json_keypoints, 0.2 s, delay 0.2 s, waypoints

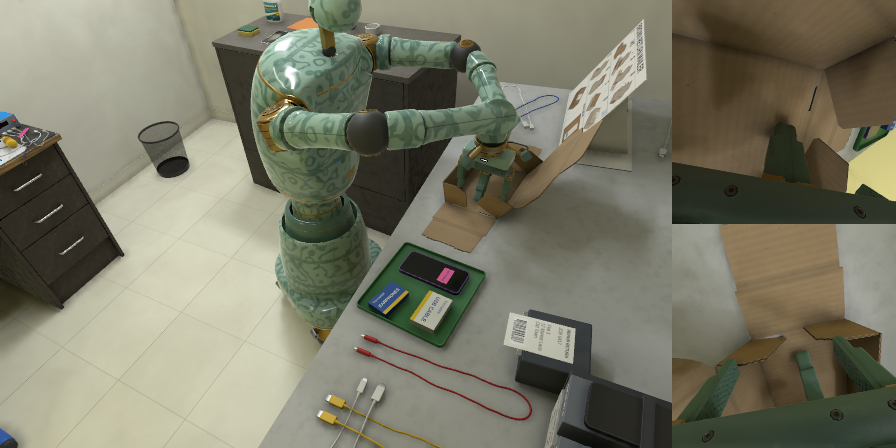R 599 -110 88, -5 5 -100, -99 13 5, 101. L 583 -55 16, -4 -62 -78, -12 -77 62, 0. Base. Camera 783 -1042 814, -42 62 -66, 87 48 -11
{"right": {"points": [604.9, -116.3, 207.8, 658.9, -117.7, 84.9, 539.5, -102.7, 91.3]}, "left": {"points": [587.6, 19.1, 109.9, 581.4, -63.2, 22.3, 583.8, -47.8, 9.9]}, "base": [0.0, 0.0, 0.000]}

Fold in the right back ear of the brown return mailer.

{"right": {"points": [583.1, -108.1, 192.1, 638.8, -114.9, 70.3, 520.0, -99.8, 74.0]}, "left": {"points": [588.9, 19.9, 101.4, 581.9, -62.9, 13.9, 584.9, -43.3, -1.4]}, "base": [0.0, 0.1, 0.001]}
